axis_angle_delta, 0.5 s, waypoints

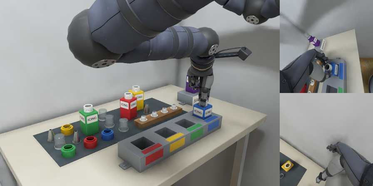R 681 -190 314, 0 0 -100, 100 0 0, 96, tips 15 -12 123, 21 106 124, 4 106 125, -13 107 122, -28 104 102. L 383 -132 95, 0 0 -100, -51 86 0, 23, tips 15 -26 124, 24 -64 125, 7 -65 125, -10 -42 56, -22 -41 51. Camera 21 504 374, 67 -66 -34, -70 -72 0

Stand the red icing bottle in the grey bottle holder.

right position: 0.0 0.0 0.0
left position: 2.8 1.6 2.9; rotation: 0.00 -0.01 1.00 7.1; gripper: 4.1; thumb: 0.0 0.8 0.0; index: 0.0 -1.0 0.0; middle: 0.0 -1.0 0.0; ring: 0.0 0.1 0.8; little: 0.0 0.2 0.6
